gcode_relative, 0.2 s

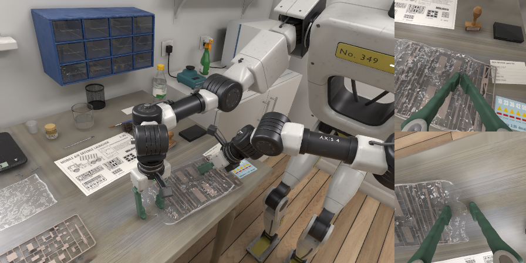R 732 -278 16, -2 0 -100, 100 -9 -2, 45. L 506 -277 39, -2 -58 -81, -100 2 0, 1. Camera 1053 112 630, -65 -52 -55, -68 72 12

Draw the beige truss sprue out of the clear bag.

T1 G91 G1 X0.0 Y0.0 Z0.0 A0.0 B0.0 C0.0 S45.2
T2 G91 G1 X4.9 Y1.2 Z0.8 A-0.4 B0.4 C0.0 S0.0
